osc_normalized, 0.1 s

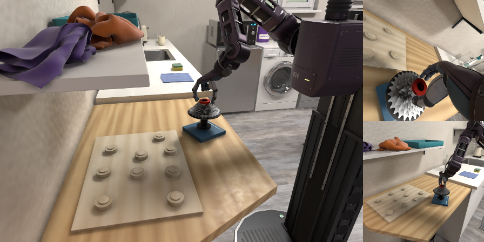R 422 -100 1017, 1 -1 -100, 81 -59 2, 48, tips 12 9 104, 20 69 105, 5 70 105, -9 35 50, -18 34 46. Base. Camera 643 704 1335, -15 -89 -44, -99 17 0

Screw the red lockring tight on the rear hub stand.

[0.000, 0.000, 0.000, 0.000, 0.009, 0.318, -0.16, 0.000, 0.000, 0.000, 0.000, 0.000, 0.000, 0.000, -0.007, 0.000, 0.000, -0.010, 0.012, 0.004, -0.003, 0.008, 0.000, 0.000, 0.000]
